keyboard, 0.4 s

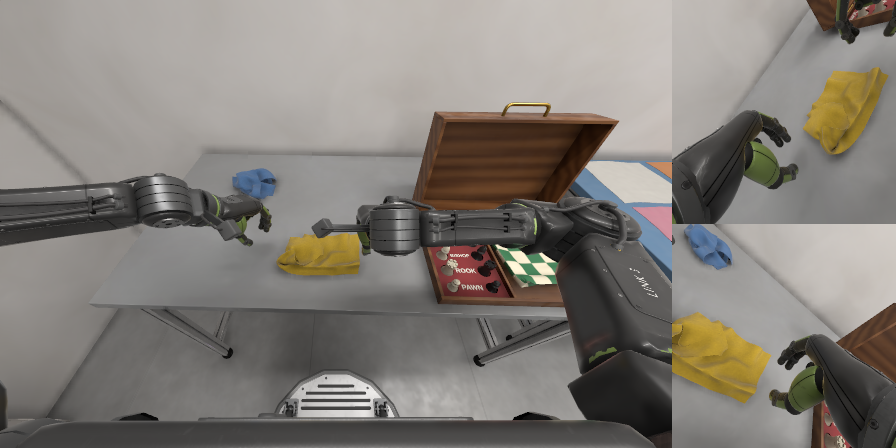R 67 423 319, 0 100 8, 1 -8 100, 40, tips 15 19 124, 24 74 125, 6 74 125, -10 40 66, -22 39 60. L -192 422 338, 0 100 5, -49 4 -87, 35, tips 15 -22 124, 24 -71 125, 6 -72 125, -10 -41 65, -21 -39 59. Base. Head 0 49. Camera 530, 0 75 66, 100 0 0

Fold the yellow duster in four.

R> a3 f4 s2 x1 thumb 1 0 0 L> d7 f2 s3 k1 e14 x1
